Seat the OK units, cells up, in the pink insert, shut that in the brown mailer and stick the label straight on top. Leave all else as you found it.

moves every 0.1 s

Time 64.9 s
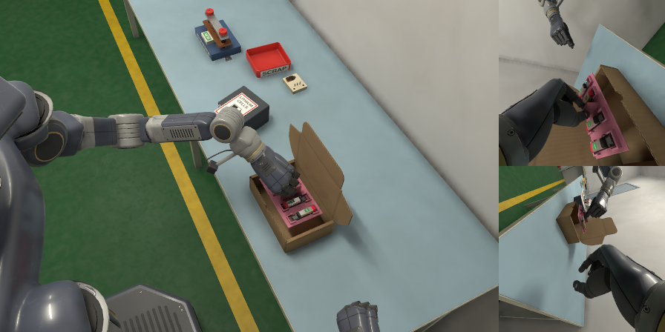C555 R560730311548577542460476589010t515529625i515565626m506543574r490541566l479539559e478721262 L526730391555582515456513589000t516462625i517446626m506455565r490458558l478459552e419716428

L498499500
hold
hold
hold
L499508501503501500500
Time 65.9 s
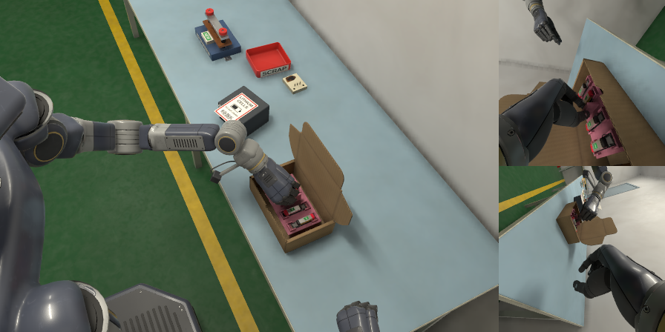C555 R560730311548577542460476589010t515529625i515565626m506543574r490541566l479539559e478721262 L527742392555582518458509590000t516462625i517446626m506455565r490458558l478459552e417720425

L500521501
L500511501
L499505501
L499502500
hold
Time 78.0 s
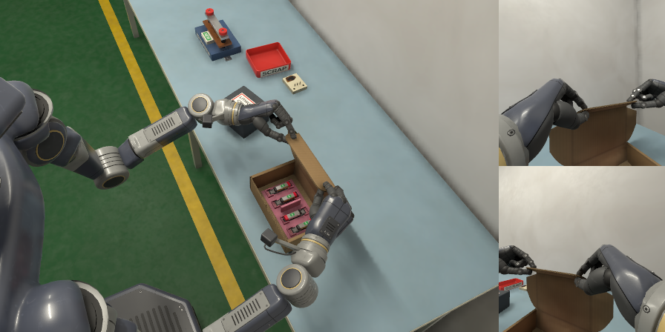C555 R543704376507543590564429529000t514536624i516553626m506544567r490542559l479541553e464733285 L526704414572544446436571471000t514463624i517447625m506455563r490457556l478458551e406732410

R498491480t500493500i499509500m500500502r500499501l500499501 L484491512t500507500i499491500m500500502r500501502l500501501
R499487469499500501500t500487500i498516499m500499504r500498503 L476487520500500501500t501510500i499486500r500502504l501502503
R503486462498500502500t501491500i499513500m500499505r500498503l500500502 L473486527499500503500i498488500m500501507r500504505l501502505
R508490465497501505500t500496500r500499503l500500502 L479490528498499506500m500501504r500501505l501501505
R512497477495503511500i500502500m500500502 L491497524495497511500m500500506r500500504l500500502e498491519
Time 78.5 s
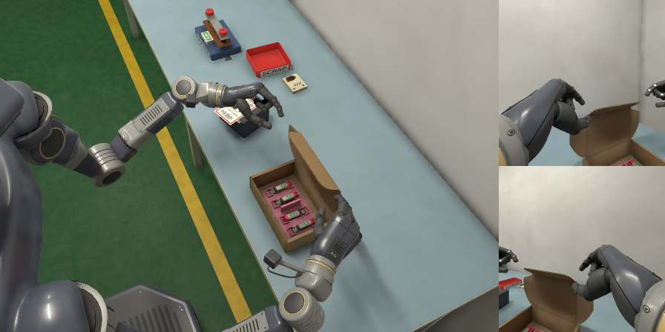C555 R545699361506546589567432530017t515524624i515569626m506543572r490540562l478540555e463733281 L515699426571546446433567469015t515474624i515432625m506456569r490460561l479461556e403731412

R514502489493505515500m500500502r500500502l500500502 L501502517494496516500m500500505r500499503l500500502
R514504496491505517500r500500502 L506504513493495517500m500501503r500500502l500500502
R513505499491505517500r500500502l500500502 L508505511493495517500m500500502r500500502
R513505500492505516500m500501501 L509505509493495517500l500500502
R513505501492505516500e525485497 L509505508493495517500
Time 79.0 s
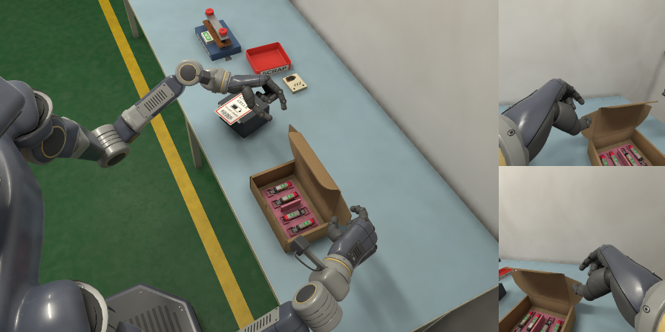C555 R552702358498559581586461531017t514524624i515570625m506543574r490540565l478540558e474728279 L518702433559559445419539455016t515475624i515431625m507457574r490459565l478461559e406724424

R513505501492505516500l501499502 L509506509493495517500
R513506500492505516500 L509506509494495517500r500501501
R512506500492505517500l501499501 L509506509494495517500
R510506502492504515500 L509506506494496515500
R507507504494503510500 L508507502496497511500
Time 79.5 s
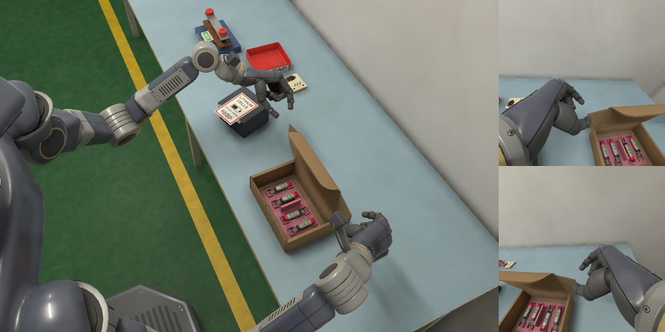C555 R559706358485568572596493527017t514524624i515570625m507544574r490540566l479539560e487719280 L522706438544568442417507445016t515475624i515431625m507457574r490460566l478461560e414714433

R503507505497502506500 L505506499498498507500
R500504503499501503500 L502504498499499503500
R499501501
L499500499500500500500
hold
hold
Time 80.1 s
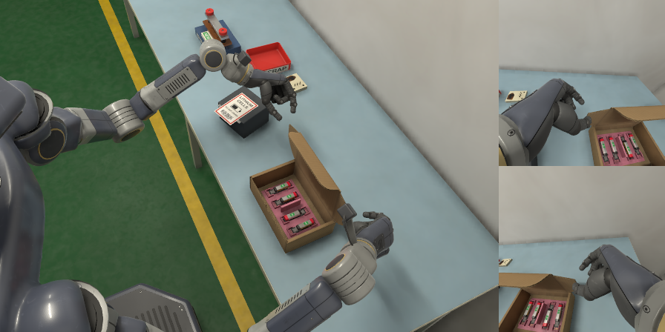C555 R560708360482569570597500525017t514524624i515570625m507544574r490540566l479539560e489717281 L524709438540570441417500444016t515475624i515431625m507457574r490460566l478461560e416713434

R496505505t501503500i500496500 L502504495t500498500i500502500
R493510510499500500500t501505500i500495500 L504509490t500497500i500504500
R493513512t500505500i500495500 L505512488
R494512512t500504500i500495500 L506512488t500497500i500504500
R495512512t500504500i500495500 L506511489i500504500
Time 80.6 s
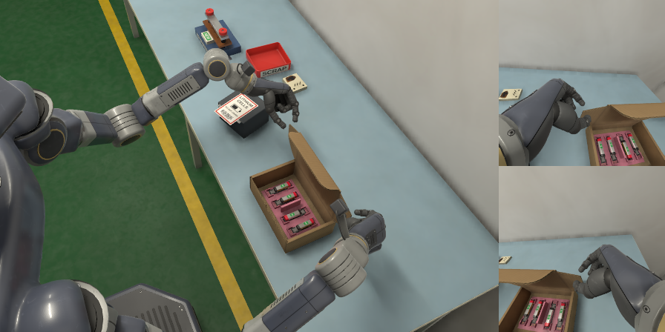C555 R558713365482570569597500525009t515530624i515564626m507544574r490540566l479539560e487719283 L527713433540570441417500444011t516472624i515435625m507457574r490460566l478461560e417715431

R496510510t500504500i500494500 L505510491t499498500i500504500
R498506505t500504500i501494500 L502506495t499498500i500504500e500501500
R499501502t500504500i501494500 Lt499497500i500504500e499499502
R499499500t500504500i501494500 L499498499i500504500
Rt500504500i501494499 Lt500497500i500504500
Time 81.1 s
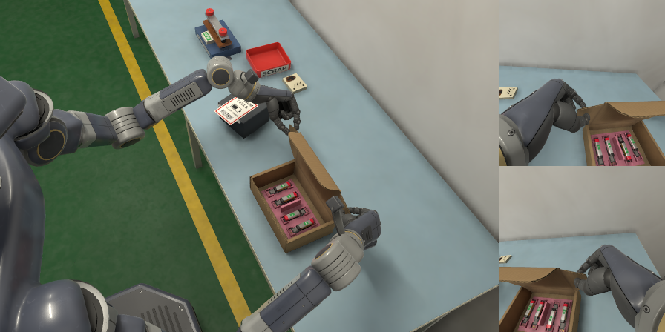C555 R557716368482570569597500525000t515536624i516556626m507544574r490540566l479539560e486720284 L528716431540570441417500444004t515468624i516441625m507457574r490460566l478461560e417716430

Rt500504500i500499499 Li501504500
Rt500505500 Lt500497500i500505500
Rt500502499i500496499 Lt500497501i500505500
R499499499500501500500t500505498i501489497m500500498r500501499l500500498 L499500500500499500500t500497501i500505500
R498500499500504500500t501508496i503485495m500500497r500500497l500500497 L498500499500496500500t500496500i500501500
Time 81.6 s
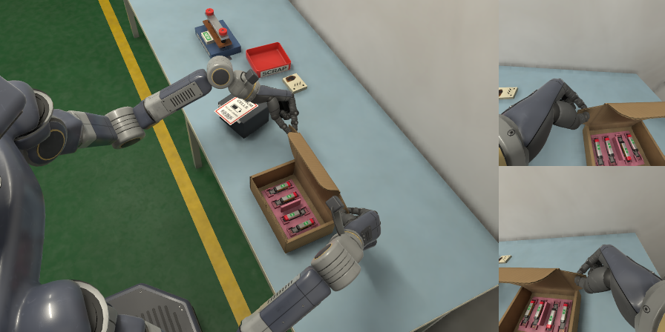C555 R557716368482570569597500524000t515538624i516553626m507544574r490540565l479539559e486720284 L528716431541570441418500443000t515464625i516447626m507457574r490460566l478461560e417716430

R497500499500508500500t501510496m500500497l501500497 L497500498500492500500t500494500
R495499499500512500500t501511496i502489496m500500497r500500497l501501497 L496499497500488500500t501496499i501504499
R494499499500516499500m500500497r500500497 L496499496500484500500t501493497i501509497m500500499r500499498l501500498
R494499499500518499500m500500497r500500497l500500498 L496499496500482499500t501489496i502513495m500500497r500500497
R494499499500518500500m500500497r500500497l500500498e491506505 L495499496500482499500t502488496r500500497l501500497
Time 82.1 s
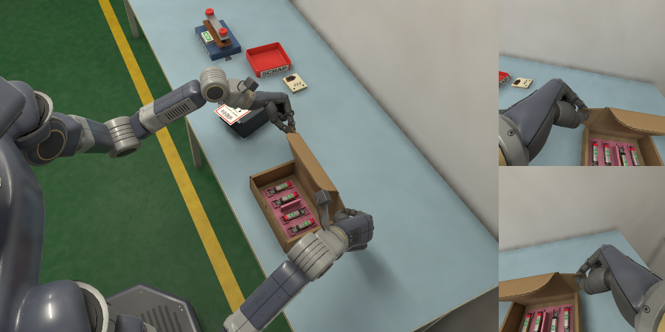C555 R556716367500570572600500500000t515539624i517552626m507544569r490540561l479540555e480725286 L527716431554569452434500425000t514462624i517449625m507456573r490460565l479461558e414721425

R492500499500518500500 L494500494500482500500m500500497r500500497
R490500500500519500500t502510497m500500497r500501498l500501498 L494500492500481500500m500500497r500500497l500500497
R487500501500519500500 L492499489500481500500m500500497r500500497
R483499503500518500500t503509497m500500497r499501498l500501498 L491499486500482500500
R479500507500517500500 L492500480500483500500t504491497m500500497r500500497l500499498e507504488
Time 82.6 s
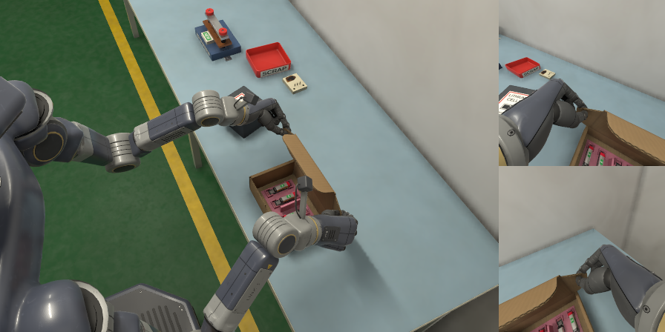C555 R553716367523570568595500469000t513540623i517553626m507544565r491541558l479541552e474728291 L524716428566569472461500408000t513460624i516448626m507456568r491460560l479461555e414726417

R477500512500515500500 L495500474500485500500
R477500520500512500500t506505499m500501499r500502499l500501499 L501500470500488500500t507494499m500500497r499499498l500499498
R479502524500508500500 L504502468500491500500
R478507517502504496500 L498506472502495496500t506496499m500499498r500499499l500499498
R475511507504501492500 L489511476503499492500
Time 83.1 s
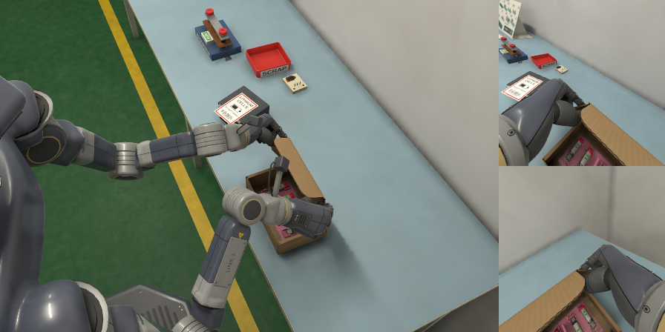C555 R544717372540569560584499446000t513543622i517556627m507545563r490542556l478542551e472729298 L523716418572568491486501401000t515457623i516443627m507456565r490459558l478459552e418728410

R473514501505499491500t506503499i502484494 L483516478504502491500t501498499i503520494m500499498r500499499l500499499
R474519499505498490500 L482520480504503491500
R477523498505497490500 L484523482504504491500t501496498r499499499
R479526497504496491500 L485527483504504491500r500499499
R480534496503497493500t502504499 L486534484504503492500r500499499
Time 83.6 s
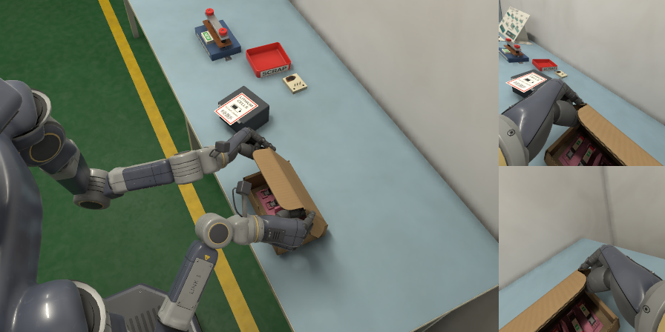C555 R533721369554551567582484446000t516545622i517559627m506545563r490543556l478542550e451736288 L513721414586551497487516402000t516455622i515442627m507455562r490458556l478458551e397737393

R482542496503498494500 L486541485503503494500
R486549496503498497500 L488546487501503496500t500497499
R504498503500500503500 L503500500499500501500 B500500500
hold
hold
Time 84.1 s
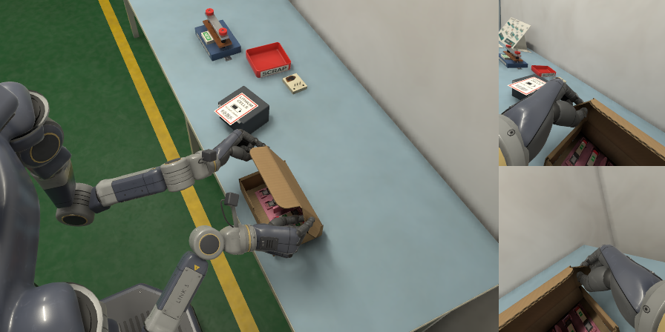C555 R532721366559546567580478445000t516548621i517564628m507543559r490543556l478542550e445738286 L510722415589545499488523403000t515456622i516443627m507455562r490457556l478458551e390738386

R497502506501498501500i502476493 Lt501493497i503516495
L498499491
hold
hold
R501502505498495502500i502481495m499502503 L505501497499505502500t501494498i502513496
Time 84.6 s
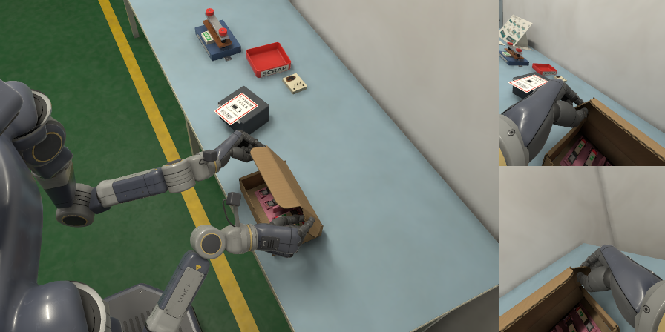C555 R532721366558546567581480444000t516548621i516564628m507543559r490543556l478542550e445738286 L510722415590544500489522403000t516456622i516443627m507455562r490457556l478458551e390738385

R504500503497491503500i500493499m500501501 L505499500499508504500t500498499i500505499
R507497500496487504500t500499500i500501500m500499500 L504496504499512506500t500501500i500499500
R510495497495485506500t500498500i500501499m500499500 L504494508498515508500t500502500i500498501
R513494495495484507500t500497500i500501499 L505493511498516509500t500503500i500497500
R514494494494484507500t501496500i500503499m500501500 L505493513499516510500t500504500i499495500
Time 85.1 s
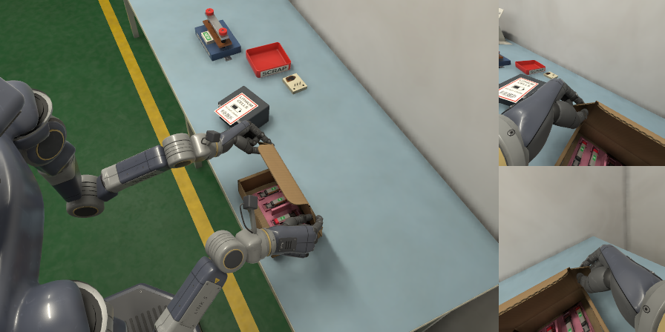C555 R536720366537556574593485465000t515546621i516566627m507542559r490543556l478542550e449737286 L513720418582554480466516407000t515459622i516441627m507455562r490457556l478458551e394737393

R514493493494484507500t500485502i499507499m499500506r500498503l500499501 L504493514499516510500t500513501i499487498m500500502r500502503l500500502
R514493493495484506500t500481503i500507499m499500511r500498506l501498505 L503493513498515509500t500518502i499487498m500501507r500502506l501502505
R512493494495485506500t499483503i499504499m499500509r500499505l500498504 L503493511498514508500t500513502i500491499m500501505r500501505l501503505
R509494496495487506500t500490501i500500499m500500506r500500503l501499505 L502494509498512507500t500507501i500498500m500501508l500502504
R507496497497491504500t500495500m500501505r500500502l500499504 L501496507499509505500r500500502l500500503
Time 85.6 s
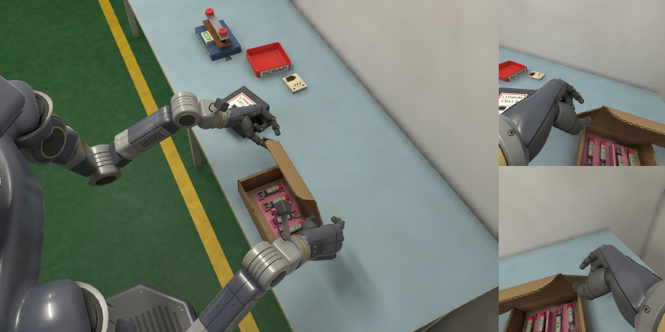C555 R543717363509566574600494494017t515525624i515573626m506542569r490541562l478540555e465733283 L514717424563565458441506420019t515476624i515427626m507456569r490459561l478461556e402731413

R504497497499494502500i500499500m500501505r500500502l501499504 L501497504499505504500m500500505r500500502l500500502
R501498498499497501500i500499500r500500502l500500502 L500498502500503502500t500501500r500500502l501500502
R500499499r500500502 Lr500500502
Rr500500502l500500501 Lr500500502
Lr500500502
Rt500499500
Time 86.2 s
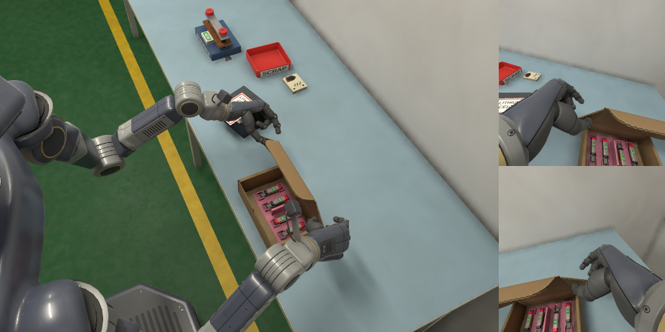C555 R544716362503568574600496499019t515523624i515572626m506543574r490541565l478539560e469731283 L515717425559567455436504423020t515477624i515428626m507456574r490459565l479461559e403729417

hold
Rt500503500i500495500 Lt500496500i500505500
R497500499t500504500i500494500 L497500497500497499500t500495500i500506500
R495501498501502498500i500494500 L495501496501494498500i500506500
R495502497501503497500t500503501i500494500 L494502495501493498500t500496500i500506500
R495502498501502497500t500503501i500494500 L493502494501494498500t500496500i501506500
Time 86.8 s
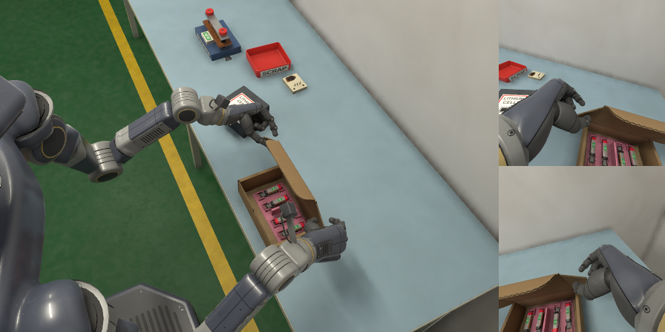C555 R543717362506567574600495497013t515526624i515565626m506543574r490541565l478539560e466732283 L514717424562566459441505420012t515473624i515434626m507456574r490459566l479461559e402731413

R495502498501502498500t500504500i500494500 L494502495501494498500t500496500i501507500
R495502498501503498500t500506500i501494500 L496502496501495498500t500496500i501507500
Rt500506500i501494500 Lt500496500i501507500
Rt500506500i501494500 L498500499t500496500i501507499
Rt500506499i501493499 Lt499496500i500506499
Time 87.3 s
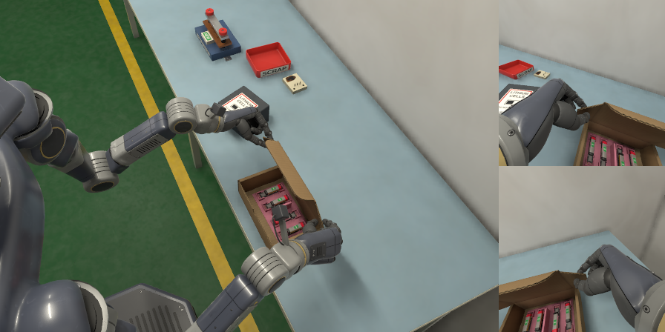C555 R541718361511566575599491493000t515534625i516556626m506543574r490541565l478539560e462734283 L512718423567565465448508415000t515466624i517445626m507456574r490459566l479461559e400733408

Rt500506499 Lt500496500i500501500
Rt500505500i500498500 Lt500495500
Rt500504499i500495498 L499499499t500499499i500502499
Rt501511495i502485494m500500497r500500498l501501498 Lt501492497i502512496m500500499r500500499l500500499
Rt502519491i504477489r500500497 Lt502485494i504520492m500500497r500500497l500500497
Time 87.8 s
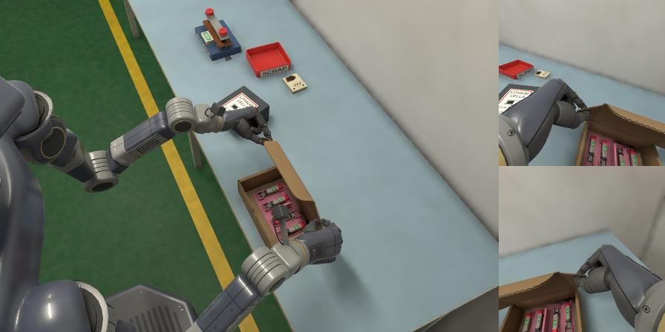C555 R541718362510566574599491494000t515538625i516552626m506543574r490541565l479539560e462734283 L512718423567565465448508415000t515463624i516447626m507456574r490459566l479461559e400733408

Rt503521491m500500497r500500497l501500497 Lt502479491i504523489
Ri504479490m500500497r500500497l500500497 L499499499500499499500m500500497r500500497l501500497
R498499500501503500500m500500497r500500497 L499499498500497499500t503479491m500500497r500500497
R497500500501507500500m500500497r500500497l500500498 L498499497500494500500m500500497l501499498
R495500500501512501500m500500497r500500497l501501498 L498500497499491500500m500500497r500500497l500500498
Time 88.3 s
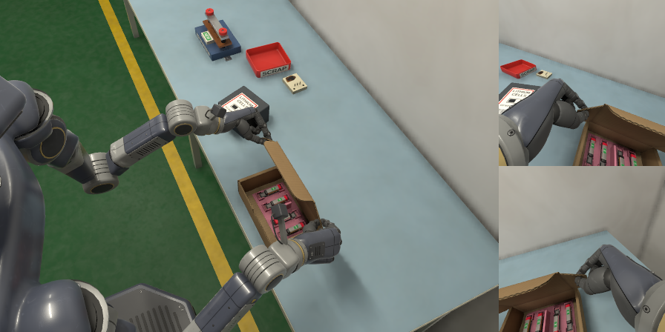C555 R541718362514565574599492489000t515539624i517551625m506544568r490541560l479540555e460734284 L512718423569565468452508413000t515461624i518450625m507456569r490460561l479460555e400734406

R494500500501515501500 L498500496498488500500
R495500501501517501500m500500497r500501498l500501498 L498500496499486500500m500500497r500499497l500500498
R495500501502518501500 L498499495499486499500
R493500502502518501500 L498499495498485499500t503480492m500500497l500499499e506498499
R492500502501518501500t505520492m500501498r499501499l500501498 L498500495498485500500m500499498r499499499l500499499
